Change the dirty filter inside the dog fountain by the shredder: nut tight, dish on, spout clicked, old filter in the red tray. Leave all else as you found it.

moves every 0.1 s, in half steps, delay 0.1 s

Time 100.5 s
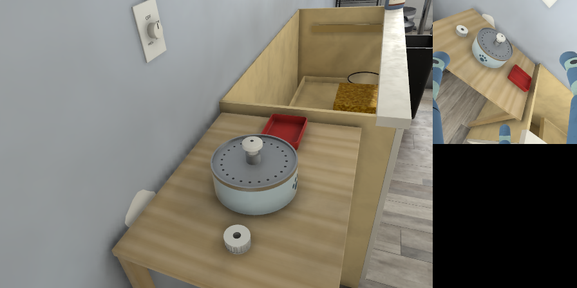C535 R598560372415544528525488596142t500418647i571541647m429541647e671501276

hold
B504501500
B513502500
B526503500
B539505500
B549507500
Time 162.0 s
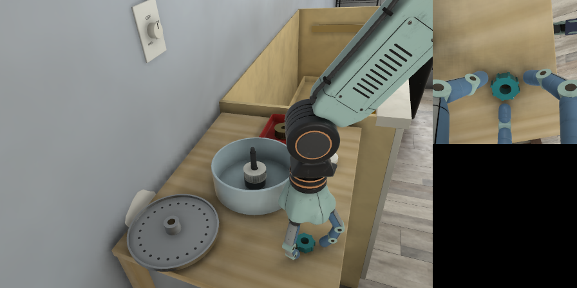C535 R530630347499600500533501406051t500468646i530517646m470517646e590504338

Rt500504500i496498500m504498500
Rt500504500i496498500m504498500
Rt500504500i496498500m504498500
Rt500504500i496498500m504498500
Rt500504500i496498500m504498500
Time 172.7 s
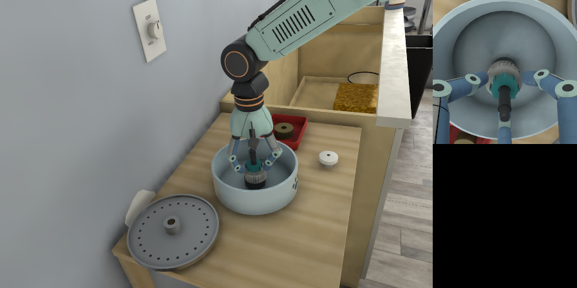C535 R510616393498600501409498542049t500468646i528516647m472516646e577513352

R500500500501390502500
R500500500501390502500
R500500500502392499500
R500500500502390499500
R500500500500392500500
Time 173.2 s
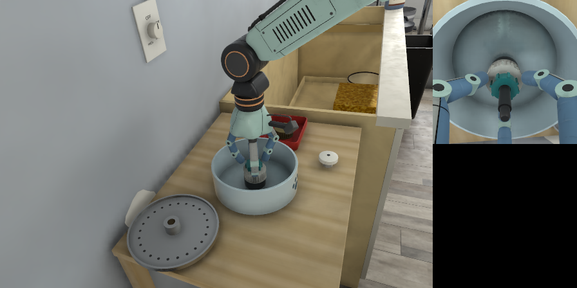C535 R510616393498600501417499444049t500468646i528516647m472516646e577512352

R500500500500390500500
R500500500500390500500
R500500500500390500500
R500500500501390502500
R500500500501390502500
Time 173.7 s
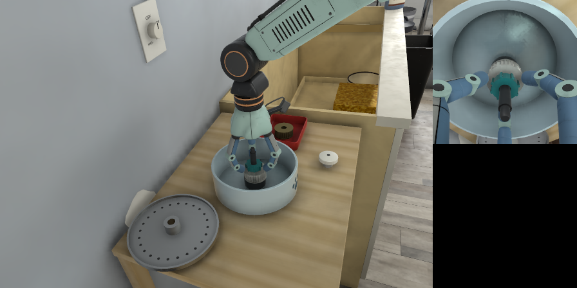C535 R510616393499600500507500400049t500468646i528516647m472516646e577513352

R500500500502402499500
R500500500502424499500
R500500500500450500500
R500500500500478500500
hold
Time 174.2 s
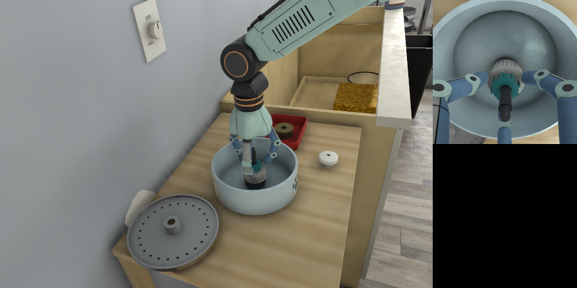C535 R510616393499600501570501429049t500468646i528516647m472516646e577513352

hold
Rt500504501i495497500m504499501
hold
Rt500505500i495497500m504498500
Rt500506500i495497500m505497500
Rt500506500i495497500m505497500
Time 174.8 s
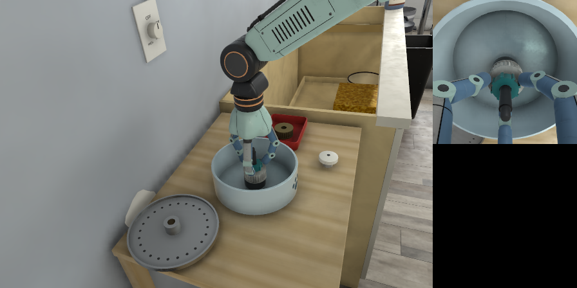C535 R510616393499600501570501429040t500472647i524514647m475515647e577513352

Rt500503500i499500500m504497500
Ri498499499m501499499
Rt500520490i475486486m523486487
Rt500536478i458476466m540477468
Rt500536478i459476466m539477468
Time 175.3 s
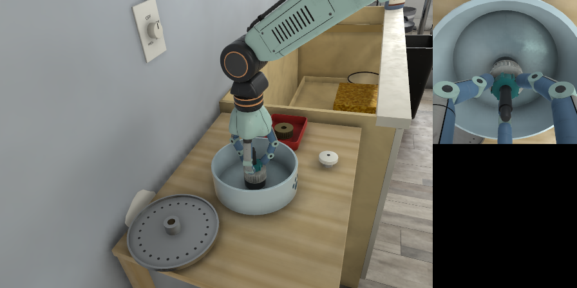C535 R510616393499600501570502429032t500476647i521512647m479512646e577513352

R500500500500514500500t500534479
R500498500498538501500m539480469
R502498499498564501500
R502498499500590500500
R502498499500604500500t500535478i459474464m541479466
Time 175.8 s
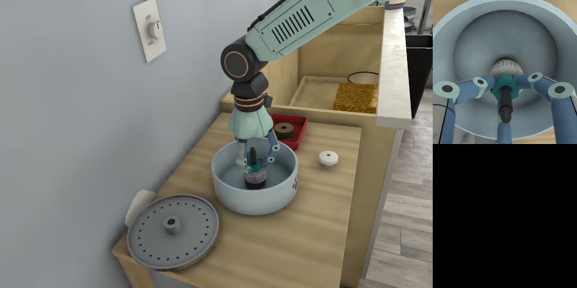C535 R510616394498600500541501409030t500477646i520513646m480511646e577513352

R502498499500610500500t500539474i456472457m544477459
R502500499500610500500t500542469i453471450m547476452
R499498498500608500500t500543467i452471447m548475449
R499498498500610500500i452471446
R501498497498612501500
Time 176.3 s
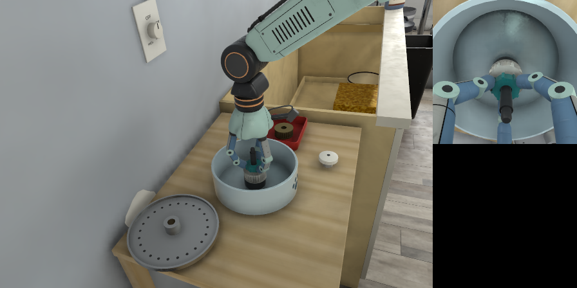C535 R510616394499600501443500418030t500478646i521512646m481510645e577513352

R499498498498610501500
R499498498500608500500
R498498497500610500500
R496498498500612500500
R496498498500610500500
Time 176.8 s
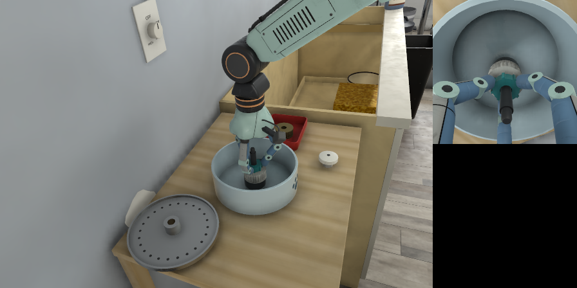C535 R511616394498600501400498507030t500478645i521513646m480510645e577513352

R497498499500610500500
R497498499498610501500
R496498500498608501500
R496498500500610500500
R496498500500610500500i452470447m548476450
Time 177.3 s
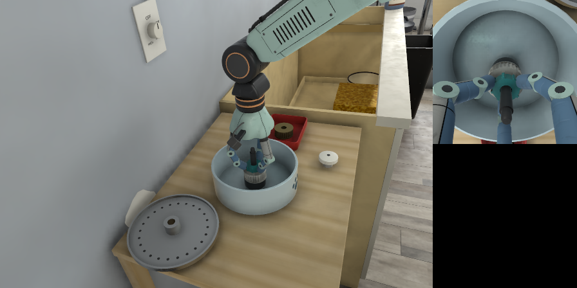C535 R511616393499600500455499589030t500478645i521513646m480510645e577513352

R497498502500610500500
R497498502500610500500
R497498502500610500500
R497498502500610500500
R498498504500610500500
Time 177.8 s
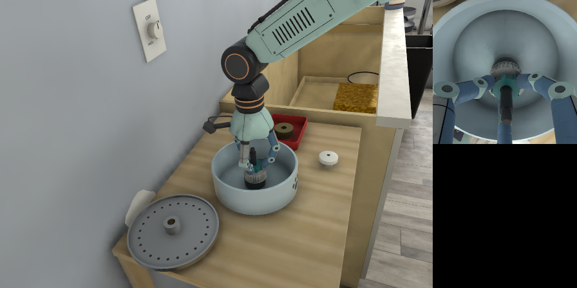C535 R511617393499600501553500585030t500478645i521512646m481511645e577513352

R498498504500610500500
R499498503500612500500
R499498503501610502500
R500498504501598502500t500542468i452470446m548477449
R502498503498580501500
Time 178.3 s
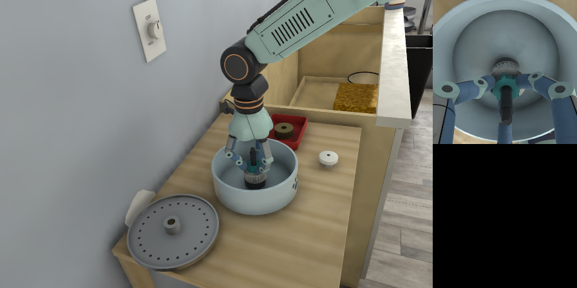C535 R510617393499600501600501498030t500478645i521512646m481511645e576513352

R502498503498552501500
R502498503500524500500
hold
hold
Rt500534478i458475464m540479466
Rt500513495i483489492m517492492
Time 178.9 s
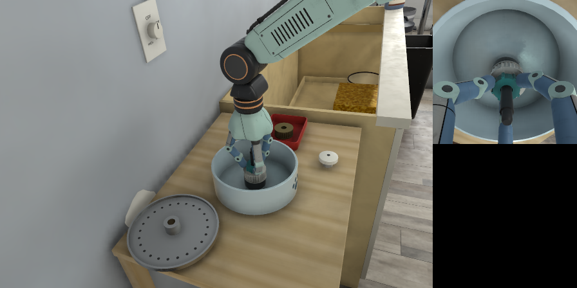C535 R510617393499600501594502467030t500478645i522511646m482512645e576513352

Rt500499500i501500500m500501500
Rt500497500i502501500m498502500
Rt500496500i504502500m497503500
Rt500493500i506503500m494504500
Rt500492500i505503500m493504500
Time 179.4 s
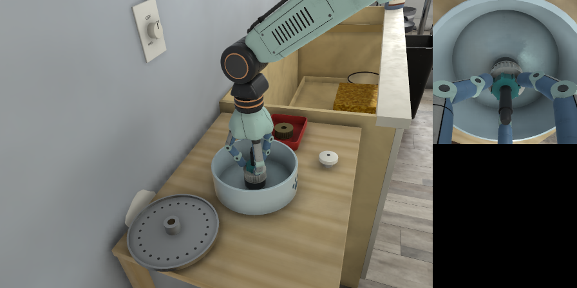C535 R510617393499600501594502467037t500473646i524513646m478513646e577513352

Rt500496500i503502500
R500500500500496500500i500501500m498501500
R500500500500474500500
R499500498500448500500
R499500498500422500500
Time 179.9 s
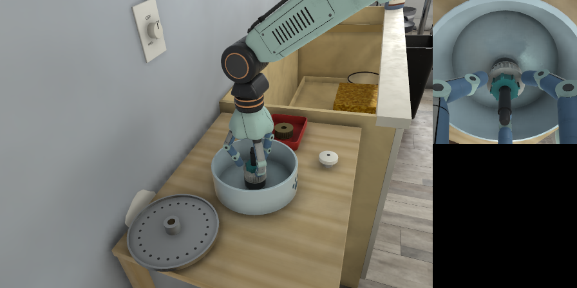C535 R511616394498600501597502475049t500467646i528516646m472517646e577513352

R500500500500402500500
R500500500501394502500
R500500500501390502500
R500500500500392500500
R500500500500396500500
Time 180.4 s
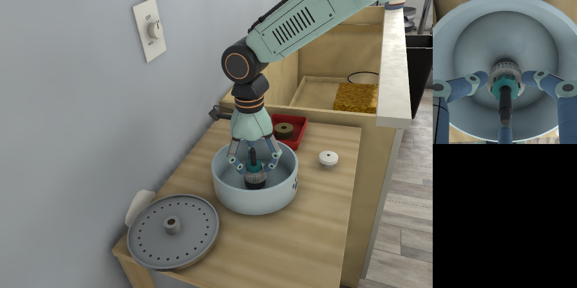C535 R510616393498600501580501559049t500467646i528516646m472517646e577513352

R500500500500412500500
R500500500500434500500
R500500500500464500500
hold
R500500500500498500500
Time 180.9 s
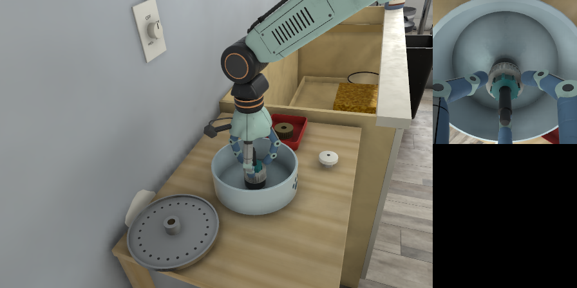C535 R510617393498600500523500597049t500467646i528516646m472517646e577513352

hold
hold
Rt500504500i496498500m503498500
hold
Rt500504500i496498500
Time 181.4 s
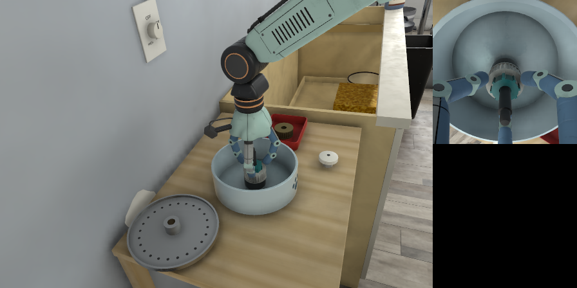C535 R510617393498600500522500597045t500469646i526515646m473516646e577513352

Rt500504500i496498500m503498500
Rt500504500i496498500
Rt500504500i496498500m503498500
Rt500504500i496498500m503498500
Rt500501500i499499499m500499500
Rt500518492i477486487m522487489
Rt500534479i459476466m540477468
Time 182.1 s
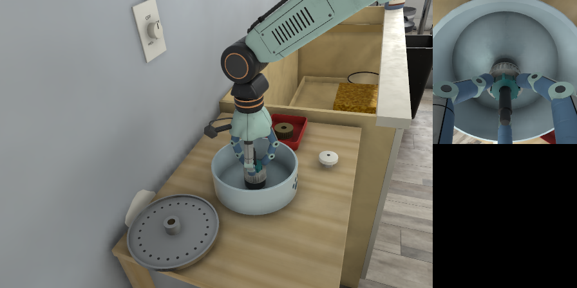C535 R510616393498600500522500597036t500475647i522513647m476514646e577513352

R501500502500504500500t500543467i452472447m548472450
R501498502500520500500
R499498503500542500500i453473448m546475452
R499498503500564500500t500540469m546475453
R501498502500580500500i453472449
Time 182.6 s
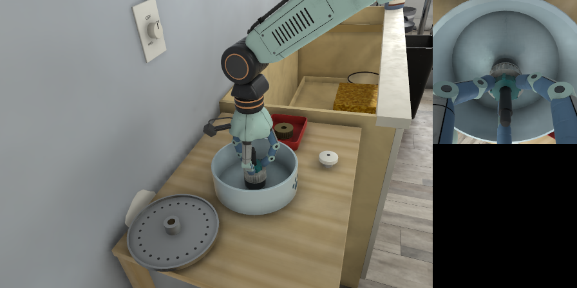C535 R510617393498600500537500593030t500478645i520512645m479511645e576513352

R501498502500586500500
R501500502500588500500
R501500502500590500500
R501500502500586500500
R501502502500582500500
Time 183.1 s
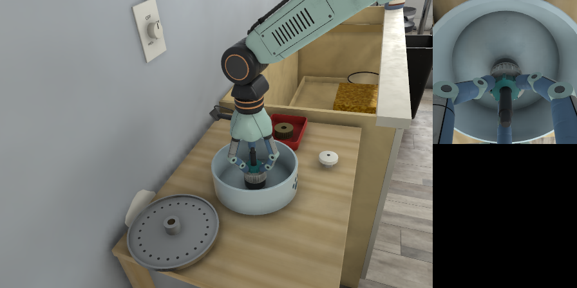C535 R510617393498600501592501540030t500478645i520512645m479511645e576513352

R501502502498574501500
R501502502498560501500
R501502502500548500500
R502502503500538500500t500540470i449476449m542471455
R503502505499528498500i447478448m539470456
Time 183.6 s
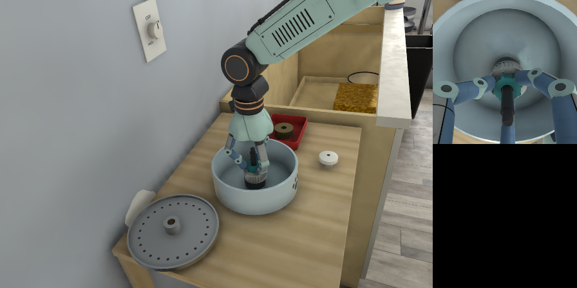C535 R510617393498600501598502480030t500478644i525508645m485516644e576513352

R503502505497516499500i445480448m536468458
hold
Rt501539471i443481448m534466459
hold
Rt501539471i443482447m533465458
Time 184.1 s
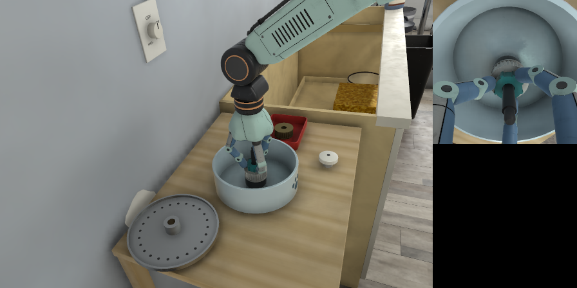C535 R510617393498600501595502468031t500479644i528506645m488517643e576513352

Rt501531480i448481458m531471468
Rt500512495i480493493m512489493
Rt500499500i501500500m500501500
Rt500497500i502501500m498502500
Rt500496500i503502500m496502500
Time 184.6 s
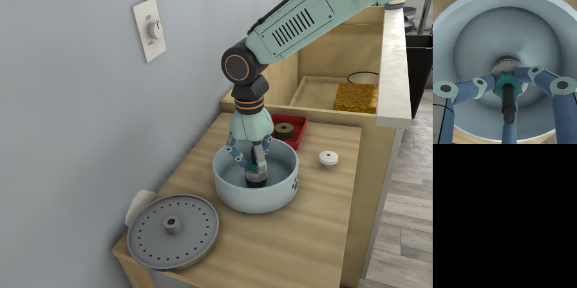C535 R510617393498600501595502468033t500477645i529507646m487517644e576513352

R500502500500502500500t500490500i504507500m487503501
Rt500488501i505508501m484501502
Rt500493501i505509501m488499502
Rt500498501i503509501
Ri498506501m498498501
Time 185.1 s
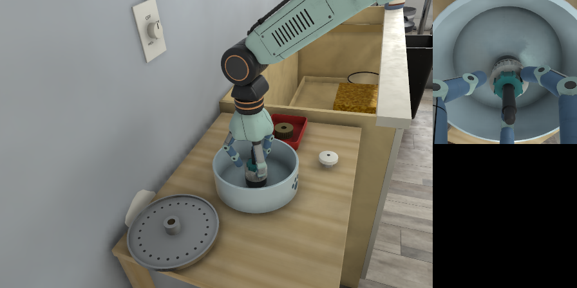C535 R510617393499600501594502467054t500465646i534514646m473519646e576513352

Rt500500501i496502501
Ri496499500m499499500
hold
R500498500
R500484500
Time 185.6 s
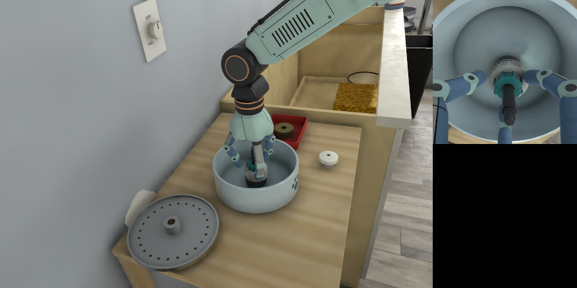C535 R510617393498600501594502467054t500465647i531518647m470517646e576513352

R500466500
R500448500
R497436499501498502500
R485430490507484512500
R471432478515470521500
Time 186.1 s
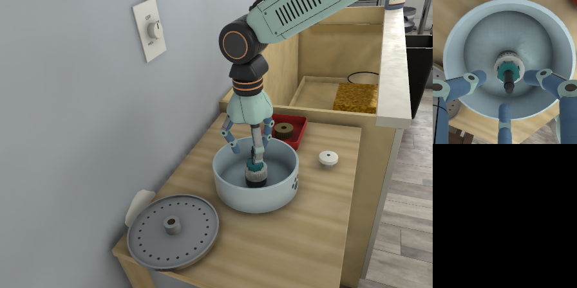C535 R510605393496600502595504469054t500465647i530518647m470517646e580510350

R455450464523458531500
R441472456529452536500
R432490452530446535500
R428506450532442530500
R426518451531440521500
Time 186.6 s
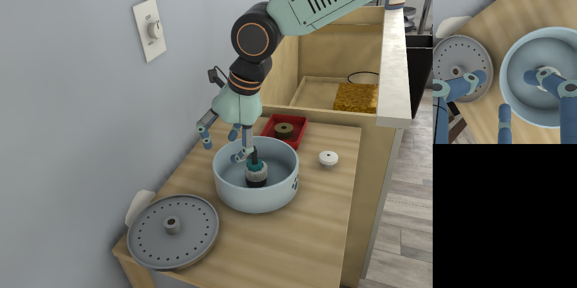C535 R494595383464592517593533516054t500465647i530518647m470517646e590504341

R430526453527440510500
R431536455523438496500
R430540458520438483500
R431546459515440470500
R435552462509442460500
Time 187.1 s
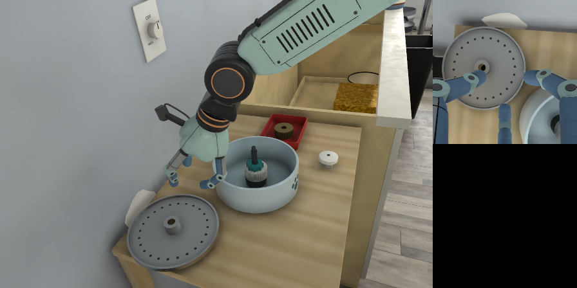C535 R475603370457589514567521571054t500465647i530518647m470517646e580508342

R443556467501446455500
R451558473497448453500
R468550482496454458500
R483538491495464468500
R495520499497480483500
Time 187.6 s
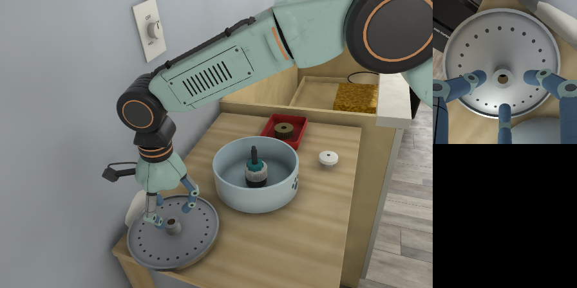C535 R463618362493600502531500595054t500465647i530518647m470517646e552530344

R498506501499494494500
hold
hold
R500518500t500505500i496497500m504498500
R502536499
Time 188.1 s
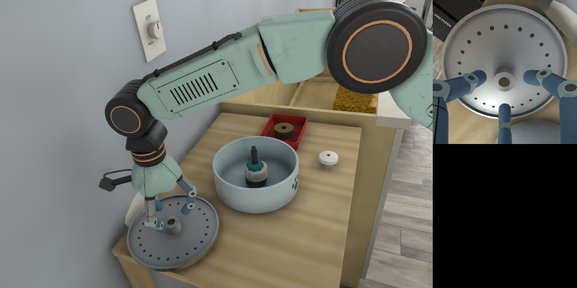C535 R463620362498600500526500597054t500465647i530518647m470517646e547536345

R502536499t500505500i496497500m504498500
R500522500t500505500i496498500m504498500
R500510500t500505500i496498500m504498500
R500504500t500505500i496498500m504498500
Rt500505500i496498500m504498500
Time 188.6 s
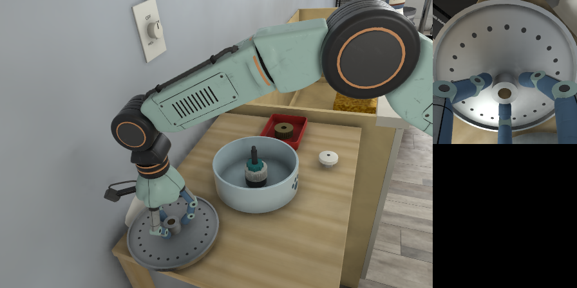C535 R463627362498600500526500597039t500474647i524514647m476514646e545538345

Rt500505500i496498500m504498500
Rt500505500i496498500m504497500
Rt500501500i496497500m501499500
Ri496497500m499500500
Rt500506498i495497498m506496498
Rt500514494i486492492m516490492
R502498499t500518492i482490489m521488489
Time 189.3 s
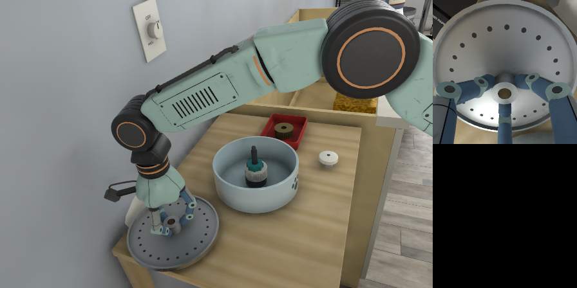C535 R463627362498600500526500597029t500478647i519511647m479512647e545538345

R500488500
R501472502t500517492i482489489m520488489
R505444504500502500500t500519491i480487488m523486487
R511420507500506500500t500516493i484489491m519488490
R523406514500508500500t500518491i481488489m521487488
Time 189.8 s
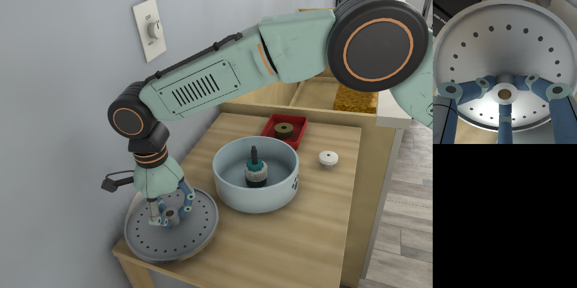C535 R464618363498600501527500596026t500480647i517511646m481512646e547536345

R535406523500510500500t500520490i479486487m523485486
R547416532500512500500t500522489i476485485m525484484
R558426538500512500500
R567436546500514500500
R574448549499514498500i477485485
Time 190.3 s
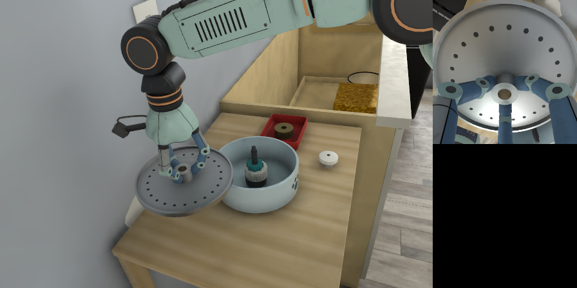C535 R476596371497600501537500593026t500480647i517511646m481512646e559523346

R578462553499514498500
R581472554499514498500
R584484555502514499500
R582498556502512499500
R577516552499510498500
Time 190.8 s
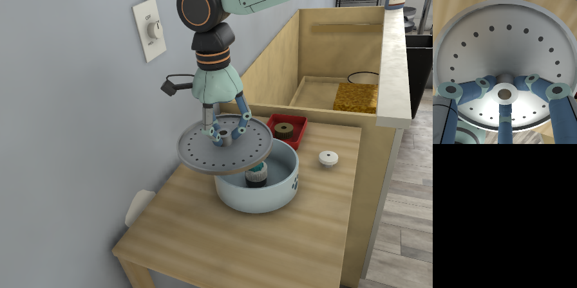C535 R498588386498600501549500587026t500480647i517511646m481512646e575512348

R570532547499510498500
R547538532500510500500
R523536514502508499500
R508522505
Ri477484485m525483484
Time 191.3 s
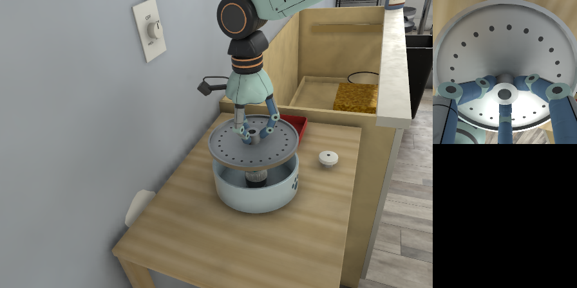C535 R511597395498600501556500583026t500480647i517511646m481512646e582509349

hold
hold
R500502500497500499500
R500508500496500500500
R498516501
R500522500
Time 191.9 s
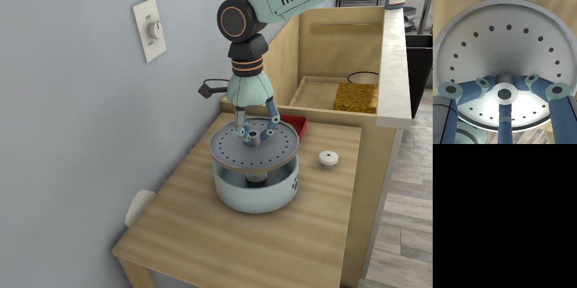C535 R511598395498600499556502583026t500480647i517511646m481512646e582509350

R500524500
R500522500
R500514500
hold
hold
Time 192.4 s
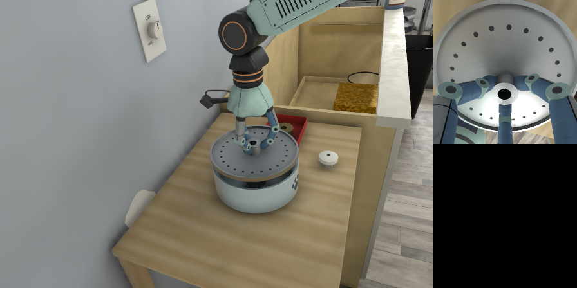C535 R511604395498600499556502583026t500480647i517511646m481512646e580510351

Rt500522488i478484485m524482484
R502502499
R502514499
R500528500
R500528500
R500518500
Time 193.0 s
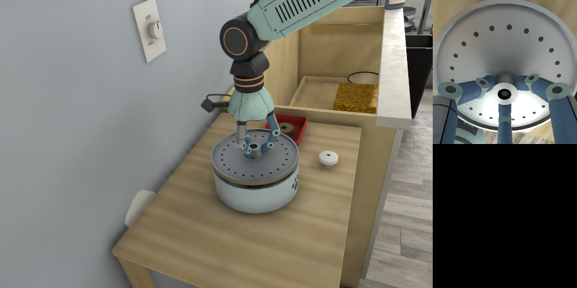C535 R511607395498600499556502583026t500480646i517511646m481511646e579511351

R500506500
hold
R500500500
hold
R500502500t500517492i483487490m519486489
Rt500506498i494495497m507495497
Rt500499500i501500500m499500500
Rt500497500i503502500m497502500
Rt500495500i504502500m496502500
Rt500483499i515509500m485508500
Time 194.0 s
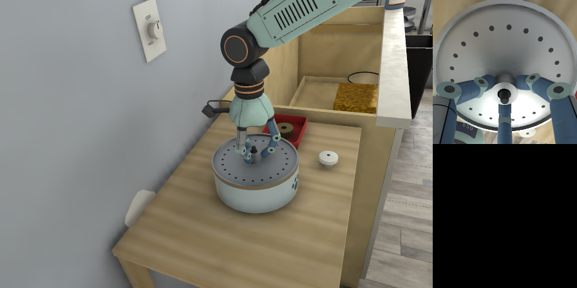C535 R511610395498600499556502583030t500477647i519512646m479512646e579512352

Rt500483499i515508500
Rt500488500m490506500
Rt500496500i505503500m497502500
hold
R500496500
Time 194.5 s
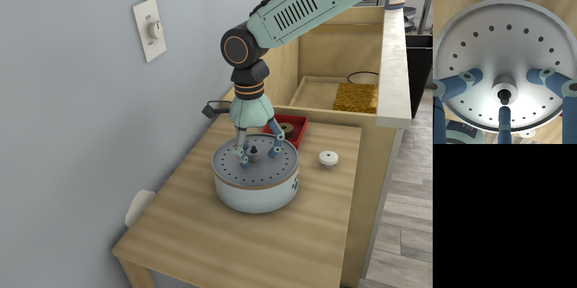C535 R511610395498600499556502583064t500460646i534520646m465520647e579512352

R500476500
R505452501501500502500
R529438506510506513500
R560438511519510528500
R586460516526514536500
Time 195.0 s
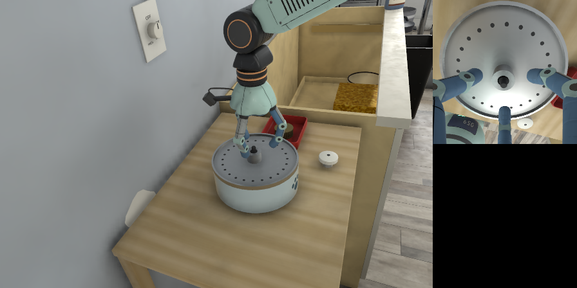C535 R513601395494600502557502582064t500460646i534520646m466520647e585508348

R600488519530516538500
R601514521526518529500
R597532519519518517500
R589548521504520502500
R582558521490520487500
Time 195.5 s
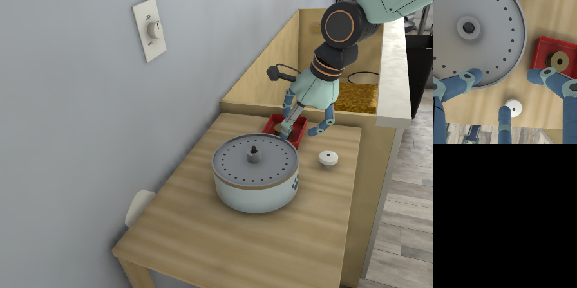C535 R538599401469591528568502573064t500460646i534520646m466520647e610498329

R573568521476518475500
R561572520464516468500
R540562516463514469500
R520546509468510475500
R507526503482506485500
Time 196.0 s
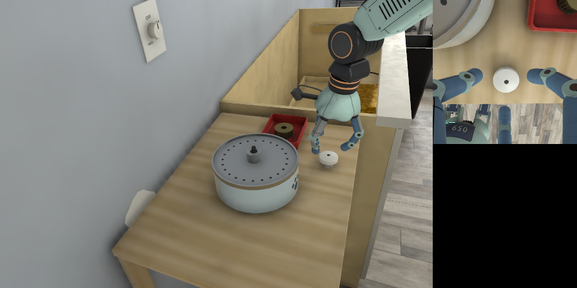C535 R557617406491599509580502561064t500460646i534520646m466520647e599502342

hold
hold
hold
R500518500t500505500i496497500m504498500
R501534502
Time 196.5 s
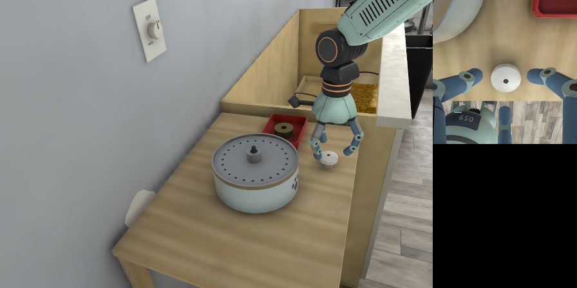C535 R558620406498600501581501558064t500460646i534520646m466520647e596504348

R500532500m504498500
R498520501t500505500i497498500m504498500
R500510500i496498500m504498500
R500504500t500504500m504498500
Rt500504500i497498500m504497500
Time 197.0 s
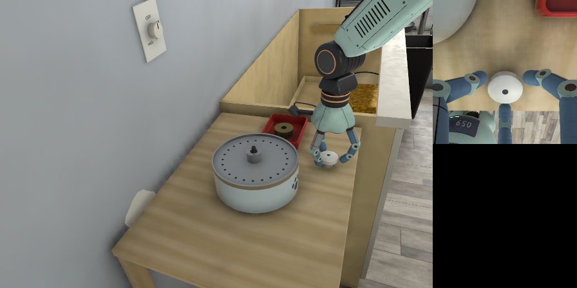C535 R558627406498600501581501558050t500467646i529517646m471517647e593505351

Rt500504500i497498500m504497500
Rt500504500i497498500m504497500
Rt500504500i497498500m504498500
Rt500503499i496498499m505497498
R500498500t500511495i486492494m515492493
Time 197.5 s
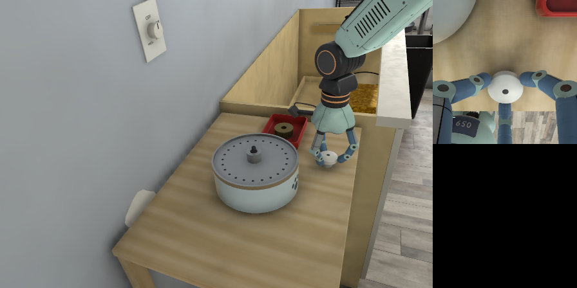C535 R558627406498600501581501558041t500472647i526515646m475514647e593505351

R500488500t500519492i476486488m524486487
R497474499t500521491i474485486m526485485
R486452497500496500500
R471432494500492500500m525485486
R456422489499490498500
